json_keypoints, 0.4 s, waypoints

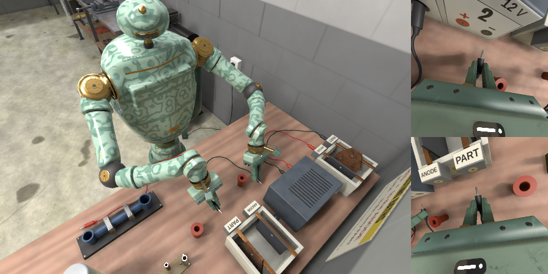R 570 -91 92, 44 14 -89, -1 -99 -16, 12. L 571 139 49, 43 -22 -88, 2 -97 25, 13. Base. Camera 801 -320 842, -51 41 -76, 62 79 0
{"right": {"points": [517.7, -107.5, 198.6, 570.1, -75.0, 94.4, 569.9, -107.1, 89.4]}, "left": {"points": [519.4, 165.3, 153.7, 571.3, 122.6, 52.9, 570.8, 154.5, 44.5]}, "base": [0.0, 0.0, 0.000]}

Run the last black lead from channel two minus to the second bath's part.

{"right": {"points": [520.4, -107.0, 195.6, 573.4, -80.2, 90.9, 573.5, -99.9, 87.7]}, "left": {"points": [521.3, 166.7, 151.0, 572.6, 129.1, 48.7, 572.5, 148.4, 43.6]}}
